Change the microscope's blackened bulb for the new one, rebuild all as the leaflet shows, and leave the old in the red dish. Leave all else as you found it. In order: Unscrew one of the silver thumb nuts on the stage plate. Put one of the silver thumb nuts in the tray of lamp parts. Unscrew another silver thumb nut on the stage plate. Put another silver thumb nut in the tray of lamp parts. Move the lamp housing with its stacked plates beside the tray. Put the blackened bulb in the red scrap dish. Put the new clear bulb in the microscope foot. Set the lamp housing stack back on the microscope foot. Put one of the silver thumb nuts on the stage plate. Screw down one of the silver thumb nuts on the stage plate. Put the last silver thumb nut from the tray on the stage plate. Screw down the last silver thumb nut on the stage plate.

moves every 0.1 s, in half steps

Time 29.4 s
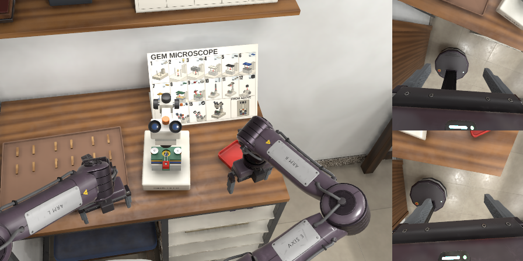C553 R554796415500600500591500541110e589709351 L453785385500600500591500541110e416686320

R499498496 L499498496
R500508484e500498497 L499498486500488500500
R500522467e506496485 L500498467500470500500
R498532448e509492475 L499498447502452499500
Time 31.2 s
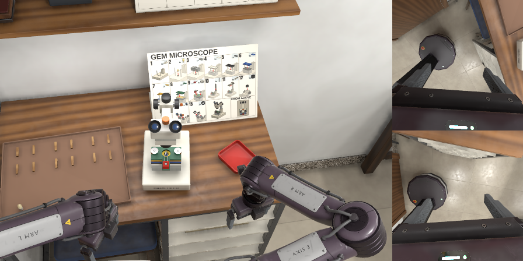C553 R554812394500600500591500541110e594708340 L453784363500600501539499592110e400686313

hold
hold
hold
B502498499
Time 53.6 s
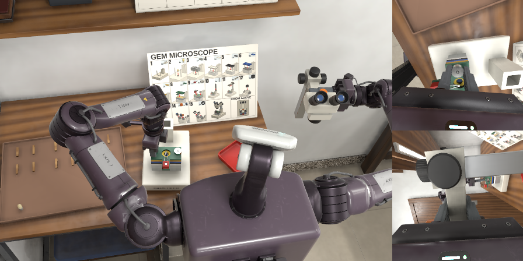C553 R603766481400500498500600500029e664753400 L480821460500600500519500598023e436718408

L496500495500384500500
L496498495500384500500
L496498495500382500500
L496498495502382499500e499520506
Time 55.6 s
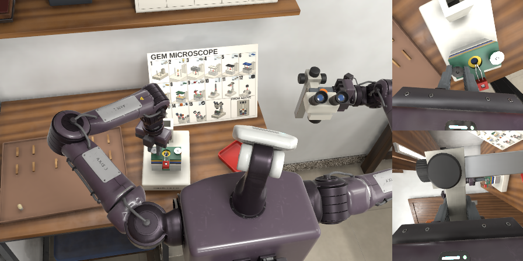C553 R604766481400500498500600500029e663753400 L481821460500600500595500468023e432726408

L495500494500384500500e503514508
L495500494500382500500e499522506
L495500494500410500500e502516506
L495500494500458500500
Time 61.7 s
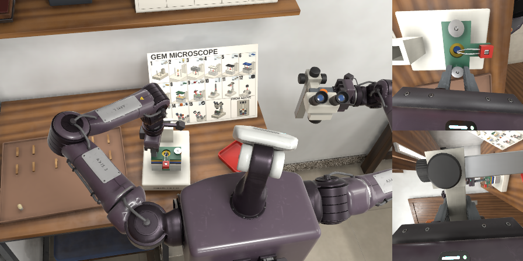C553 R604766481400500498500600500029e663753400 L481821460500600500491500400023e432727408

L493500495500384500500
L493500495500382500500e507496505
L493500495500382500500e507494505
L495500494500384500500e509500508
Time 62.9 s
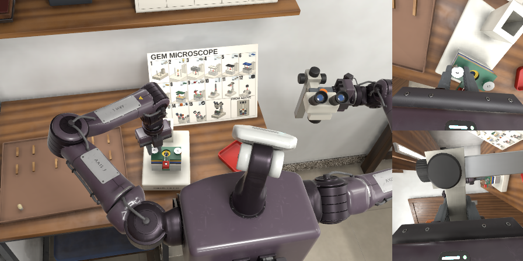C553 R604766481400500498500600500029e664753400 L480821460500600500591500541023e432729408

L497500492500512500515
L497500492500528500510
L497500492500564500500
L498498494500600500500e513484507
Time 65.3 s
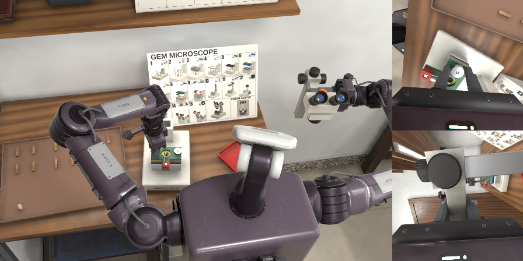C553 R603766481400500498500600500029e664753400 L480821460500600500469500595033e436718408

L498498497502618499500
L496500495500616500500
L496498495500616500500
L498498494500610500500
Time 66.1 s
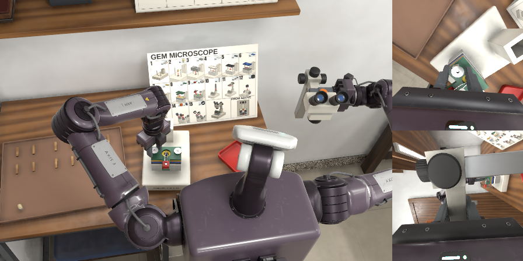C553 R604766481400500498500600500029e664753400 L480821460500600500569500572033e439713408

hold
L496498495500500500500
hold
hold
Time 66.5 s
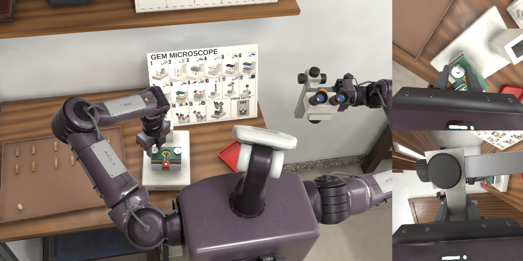C553 R603766481400500498500600500029e664753400 L480821460500600500570500572033e439714408

L498498497500490500467
L498498497500472500500
L498498494500436500500
L498500494502402499500
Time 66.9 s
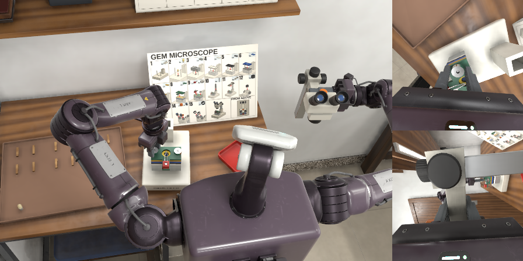C553 R604766481400500498500600500029e664753400 L481821460500600500540500592024e438715408

L496500495502388499500
L496500495500384500500e494522505
L496500495500382500500
L496500495500382500500
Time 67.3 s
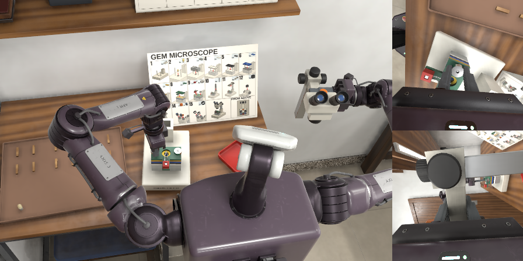C553 R604766481400500498500600500029e664753400 L481820460500600500465500594023e435720408

L496500495500382500500
L496500495500384500500e501520507
L496500495500384500500
L496500495500382500500e502514506
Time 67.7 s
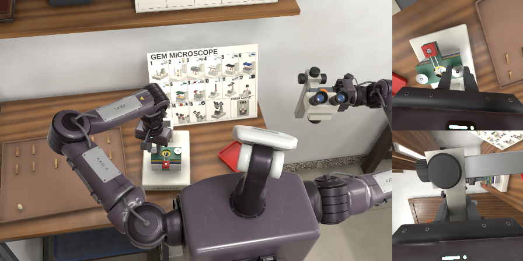C553 R604766481400500498500600500029e664753400 L481820460500600500402500520023e433725408

L496500495500382500500e504502505
L496500495500384500500
L496500495500384500500e509500508
L496500495500382500500e508496507
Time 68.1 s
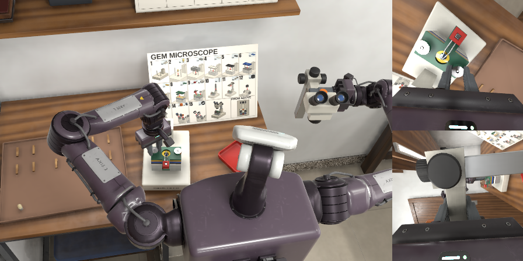C553 R603766481400500498500600500029e663753400 L481820460500600500423500436023e432726408

L496500495500382500500e508500507
L496500495500384500500e508500507
L496500495500384500500e505504506
L496500495500382500500e509498508
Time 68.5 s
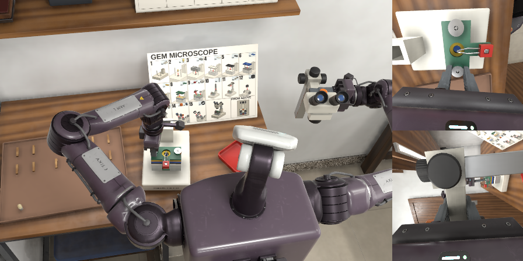C553 R604766481400500498500600500029e663753400 L481820460500600500490500400023e432726408

L496500495500382500500
L496500495500384500500e508500507
L496500495500384500500e508496507
L496500495500382500500e509500508
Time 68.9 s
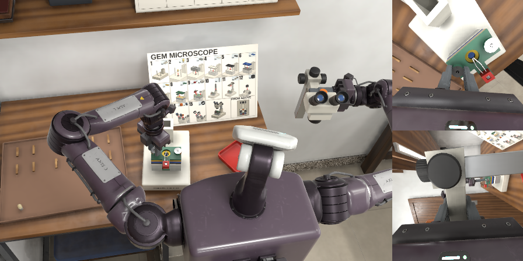C553 R604766481400500498500600500029e663753400 L481820460500600500571500430023e432726408

L496500495500382500500e508498507
L496500495500384500500
L496500495500384500500e503514508
L496500495500392500500
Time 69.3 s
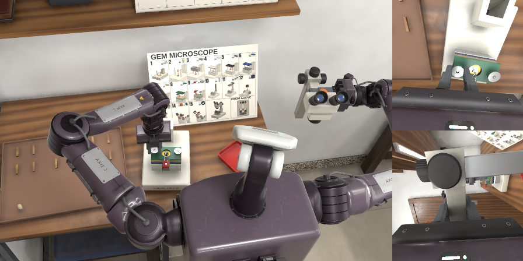C553 R603766481400500498500600500029e663753400 L481820460500600500598500522023e432727408

L496500495500432500500
L496500495500476500500
hold
hold
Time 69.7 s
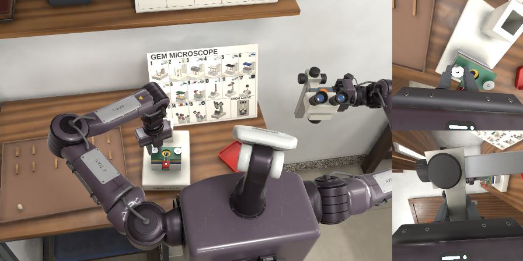C553 R604766481400500498500600500029e663753400 L481820460500600500591500541023e432729408

L496500495500504500514
L496500495500516500510
L496500495500554500500
L496500495500594500500e513482507
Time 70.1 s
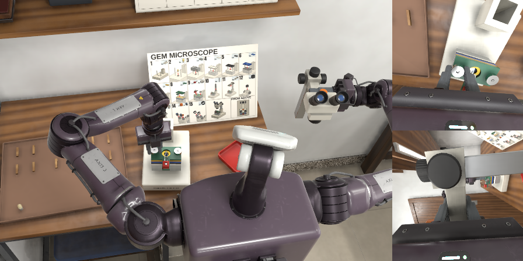C553 R604766481400500498500600500029e663753400 L480820460500600500597500523025e432728408

L496500495500614500500
L498496497500618500500
L499496496500616500500e515478506
L499498496502616499500
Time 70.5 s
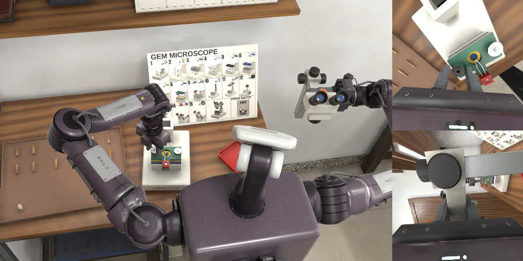C553 R603766481400500498500600500029e664753400 L480821460500600500580500440033e434723408

L499498496502616499500e517476505
L498498497500616500500
L498498497500616500500
L496498495500616500500e508496507
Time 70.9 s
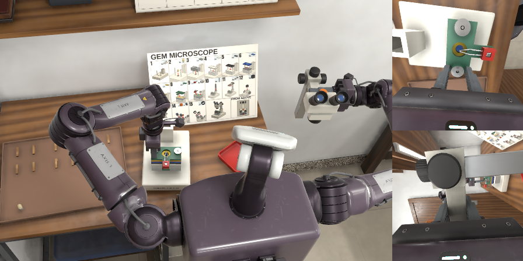C553 R604766481400500498500600500029e664753400 L480821460500600500503500400033e436718408

L498498497502616499500
L496498495502616499500e504504505
L498498494501616502500
L498498494501616502500e505504506
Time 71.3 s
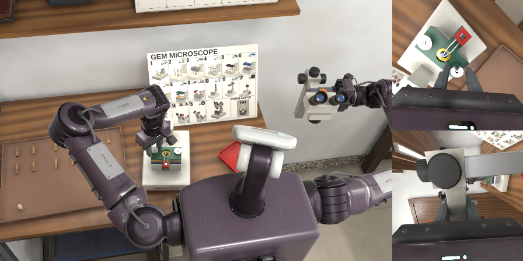C553 R603766481400500498500600500029e664753400 L480820460500600500418500443033e436718408

L498498497500616500500
L498500497500616500500e505504506
L498498497500616500500
L496498495500616500500e504504505
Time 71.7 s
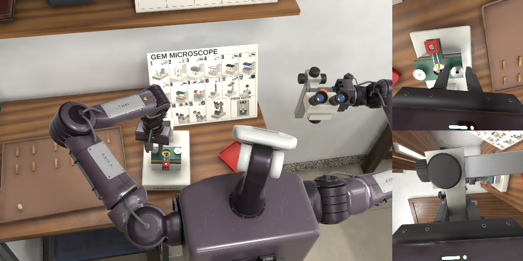C553 R603766481400500498500600500029e664753400 L480820460499600500404499528033e436718408

L498498497502616499500
L498500494500616500500e505504506
L498498494500616500500
L496498495500616500500e505506506
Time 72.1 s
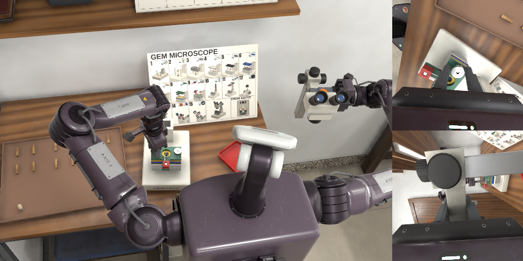C553 R603766481400500498500600500029e664753400 L480821460500600500451500587033e436717408

L498498497500616500500
L498500497500616500500
L498498497500616500500
L498498494500608500500
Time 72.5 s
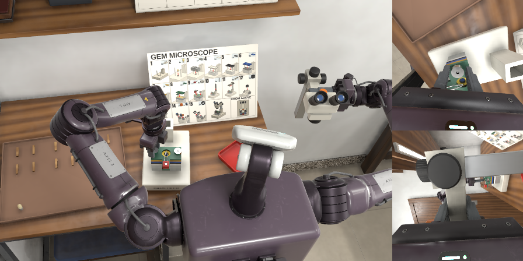C553 R603766481400500498500600500029e664753400 L480821460500600500537500593033e438715408

L498498494500568500500
hold
hold
L498498497
hold
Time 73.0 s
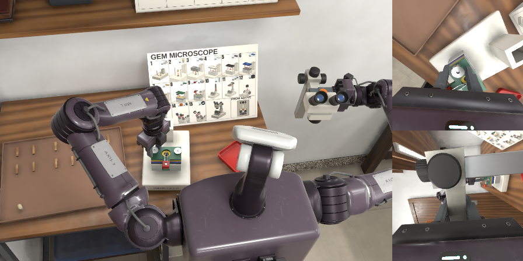C553 R603766481400500498500600500029e664753400 L480821460500600500563500578033e439713408

hold
L498498494500496500467
L496498495500486500500
L498498497502446499500
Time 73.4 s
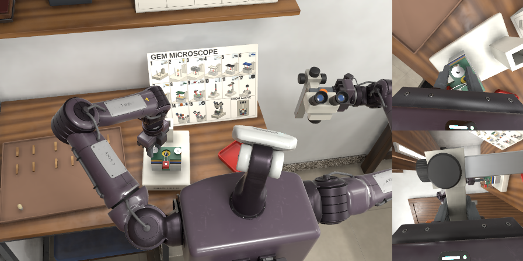C553 R604766481400500498500600500029e664753400 L480820460499600500559500581033e439714408

L498498497502404499500
L496498495500388500500
L496498495500384500500
L496498495502384499500
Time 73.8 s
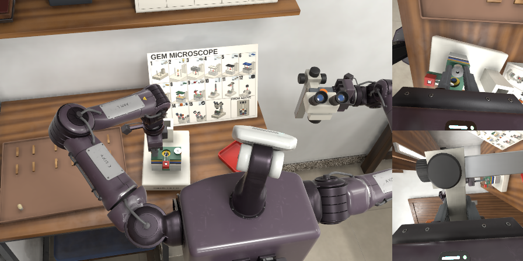C553 R604766481400500498500600500029e664753400 L480820460500600500473500596023e435719408

L496498495502384499500e497520505
L496498495500382500500
L496498495500382500500
L496498495500384500500
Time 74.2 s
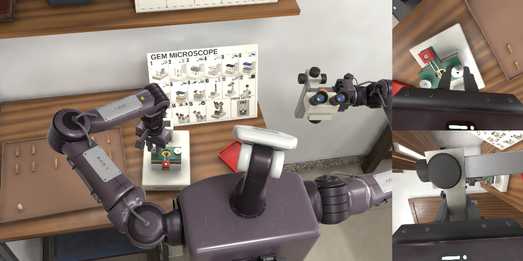C553 R604766481400500498500600500029e664753400 L481820460500600500408500539023e433724408

L496498495500384500500e502514506
L496498495500384500500e508498507
L496498495500384500500
L496498495500384500500e508500507
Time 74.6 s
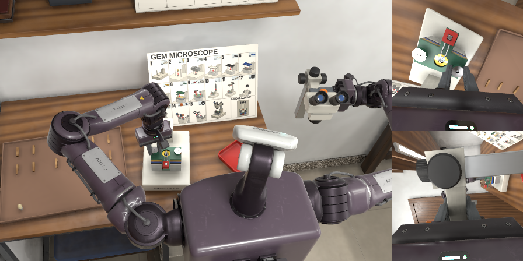C553 R604766481400500498500600500029e664753400 L481820460500600500412500453023e432726408

L495498497500384500500e507496505
L495498497501384502500e508498507
L495498497501382502500e508496507
L495498497500384500500
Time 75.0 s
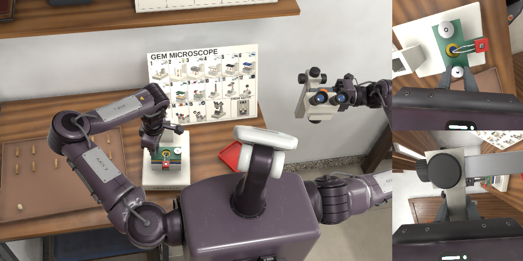C553 R604766481400500498500600500029e664753400 L481820460500600500481500402023e432726408

L495498497500384500500e508498507
L496498495500384500500
L496498495501384502500e508496507
L496498495500384500500e511492507
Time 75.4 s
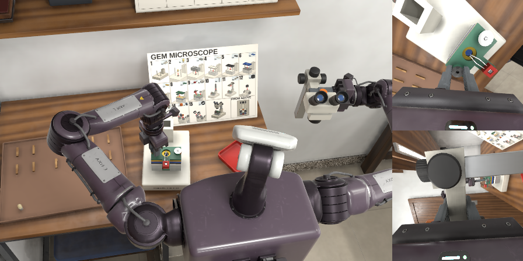C553 R603766481400500498500600500029e663753400 L481820460500600500564500423023e432726408

L496496495500384500500e508498507
L496494495500384500500e508496507
L496494495500384500500
L496494495500384500500e502512506
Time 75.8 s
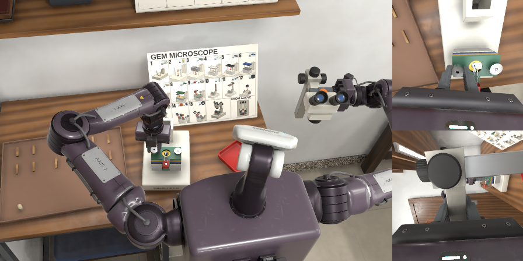C553 R604766481400500498500600500029e663753400 L480820460500600500600500501023e432726408

L496496495500392500500
L496496495500434500500
L496498495500478500500
hold
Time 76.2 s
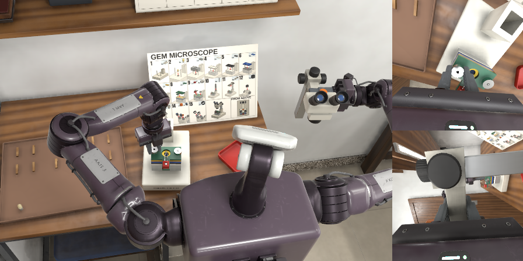C553 R604766481400500498500600500029e663753400 L480819460500600500591500541023e432728408

hold
L495476494502502499500e507476499
L489458493502508499500e507458492
L466466489500532500500e496464482
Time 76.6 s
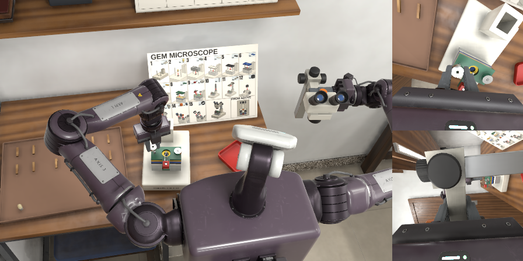C553 R603766481400500498500600500029e663753400 L479814460500600500594500535023e431723406

L443486486500558500500
L434502484500572500500
L432512485500576500500
L435520485500576500500
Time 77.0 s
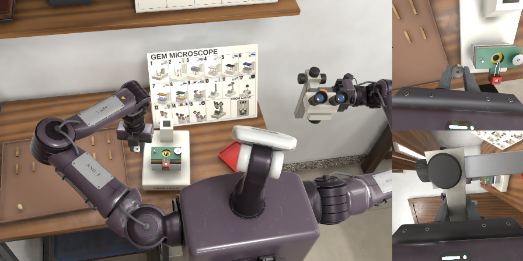C553 R603766481400501498501600500029e664753400 L465816457500600500598500482023e426721399

L440526486501574502500
L443532486501574502500
L443538486500576500500
L446544486500576500500
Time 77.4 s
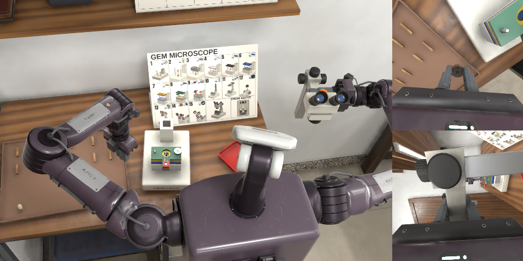C553 R604766481400500498500600500029e664753400 L452824455500600500573500431023e421724394

L447548488501576502500e485532491
L449550487501576502500e481548489
L449552487500576500500e485544491
L450550488500576500500e491538495
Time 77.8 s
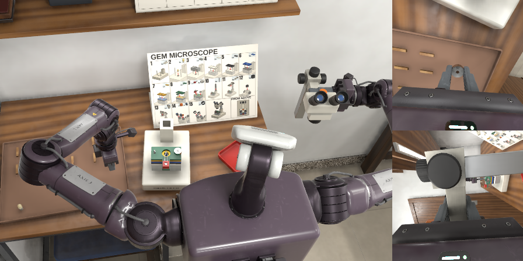C553 R603766481400500498500600500029e664753400 L441835453500600499523499403023e418732391

L452550487502574499500e491536492
L454548487502572499500e493528495
Re498502501 L457546488500566500500e498522501
L467544490501548502500e503524508
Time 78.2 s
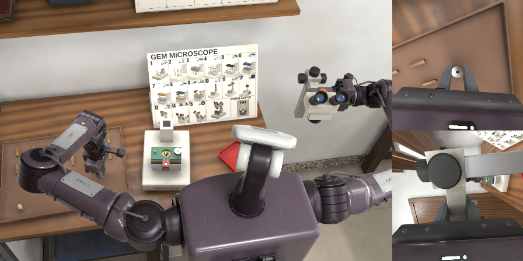C553 R603766481400501498501600500029e664752400 L432846451500600499472499404023e416738389

L479538493501528502500e499526506
L490520497502514499500
L496506495
hold
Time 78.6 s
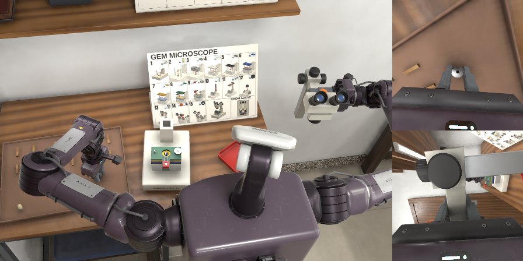C553 R603766481400500498500600500029e664753400 L431850451500600500463500407023e416742388

hold
L499500496500500500514
L499500496500500500511
hold
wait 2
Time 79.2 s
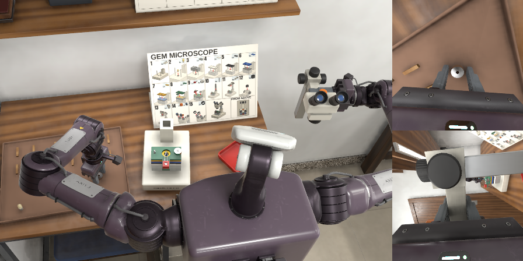C553 R603766481400500498500600500029e664753400 L431850451500600500463500407037e416742389

hold
L498494497
L498472497500504500500
L500448497500512500500
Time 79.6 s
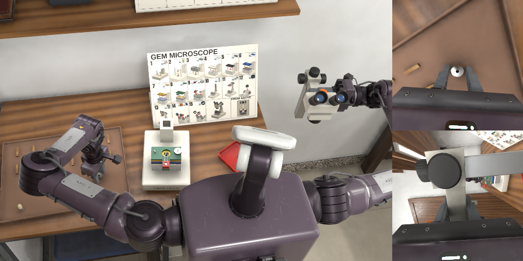C553 R603766481400500498500600500029e664753400 L431848451500600500462500407034e415741388

L510442497502538499500
L524448499502562499500
L533452500500574500500
L540456502498576501500
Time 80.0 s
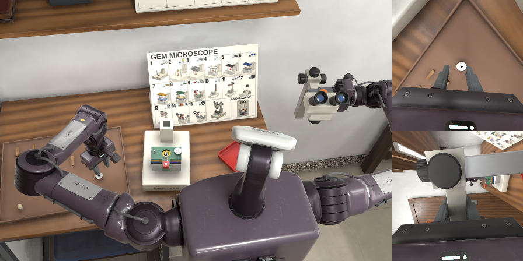C553 R603766481400500498500600500029e664753400 L436836452500600500428500430034e415736386

L542458502500576500500e516470523
L542456502500576500500
L540456502500576500500
L542458502500576500500
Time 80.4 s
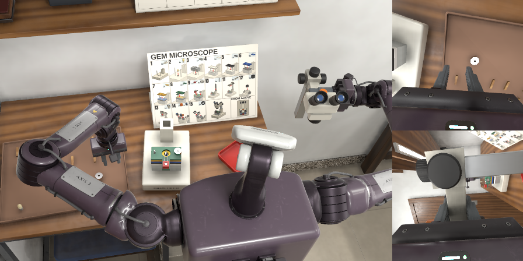C553 R603766481400500498500600500029e664753400 L444828453499600500403500475034e417729389

L544460501500576500500
L545462503499576498500e521470524
L545466503499576498500e524472527
L547468504500576500500e527470527
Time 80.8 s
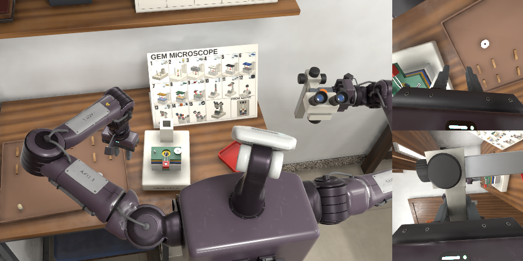C553 R603766481400500498500600500029e664753400 L456819454500600500408500539034e421723393

L548474503502576499500
L550478502500574500500
L552482502500576500500
L554486504499576498500
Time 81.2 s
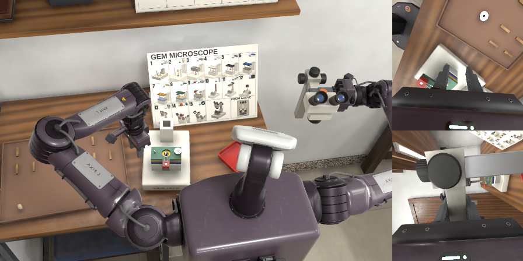C553 R603766481400500498500600500029e664753400 L466814456499600500439500579034e427718398

L555490505502576499500
L557492504502576499500e543478535
L558494503500576500500
L559498504500576500500
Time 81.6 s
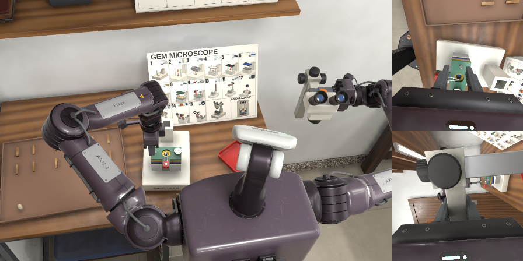C553 R603766481400500498500600500029e664753400 L480812458500600500501500600034e435713405

L559500504500576500500
L557498504500574500500
L554498504500570497500
L548498503500564497500
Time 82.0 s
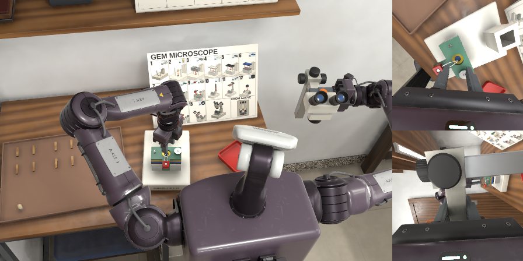C553 R604766481400500498500600500029e664753400 L494813459500600500555500584034e444711411

L537498502500552500500
L524498499500536500500
L513498497502518499500
hold
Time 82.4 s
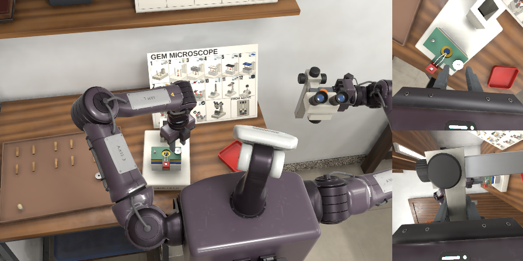C553 R604766481400500498500600500029e664753400 L500813460500600500576500565034e450709414

hold
hold
L496498495500500500500
hold
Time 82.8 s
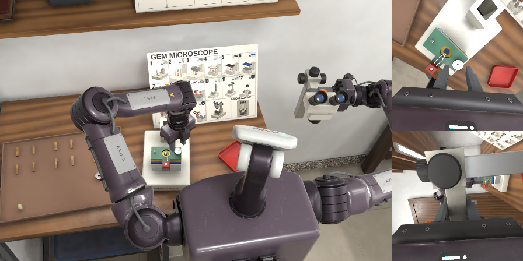C553 R603766481400500498500600500029e664753400 L500813460500600500576500564034e450709414

L498502494500504500500
L498510494500508500500
L498522494500510500500
L498530497500510500500
